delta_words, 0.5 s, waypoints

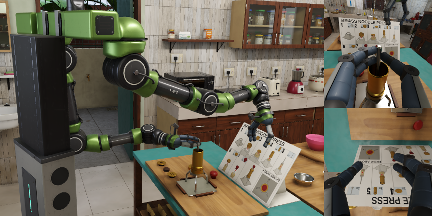R 455 496 1339, -11 99 -5, -46 -1 89, 61, tips 0 -40 145, 12 39 146, -12 38 146. L 177 526 1382, 98 12 15, 15 0 -99, 5, tips 0 13 146, 12 -10 146, -12 -9 146. Base. Camera 774, 1 25 97, 100 -2 0

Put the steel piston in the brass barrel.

R right 0 open 1t500499500i500500500m500500500 L left 1 down 8 tipaway 0 close 5t500491497i500507497m500509496 B500500500
